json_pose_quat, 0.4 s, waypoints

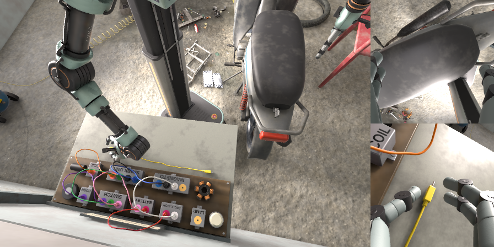R 30 -528 35, -69 -33 -64, -67 64 39, 30, tips 0 -25 145, 12 23 146, -12 23 146. L 502 326 221, 0 0 -100, 0 -100 0, 126, tips 0 75 145, 12 -74 147, -12 -74 147. Base. Camera 501 -447 844, -32 24 -91, 76 64 -10
{"right": {"position": [0.030, -0.528, 0.035], "rotation": [0.424, 0.427, -0.799, -0.019], "gripper": 0.030, "thumb": [0.000, -0.025, 0.145], "index": [0.012, 0.023, 0.146], "middle": [-0.012, 0.023, 0.146]}, "left": {"position": [0.502, 0.326, 0.221], "rotation": [0.000, 1.000, 0.000, -0.001], "gripper": 0.126, "thumb": [0.000, 0.075, 0.145], "index": [0.012, -0.074, 0.147], "middle": [-0.012, -0.074, 0.147]}, "base": [0.000, 0.000, 0.000]}

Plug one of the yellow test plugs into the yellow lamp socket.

{"right": {"position": [0.031, -0.529, 0.029], "rotation": [0.423, 0.392, -0.816, -0.037], "gripper": 0.022, "thumb": [0.000, -0.021, 0.145], "index": [0.012, 0.018, 0.146], "middle": [-0.012, 0.019, 0.146]}, "left": {"rotation": [0.000, 1.000, 0.000, -0.002]}}
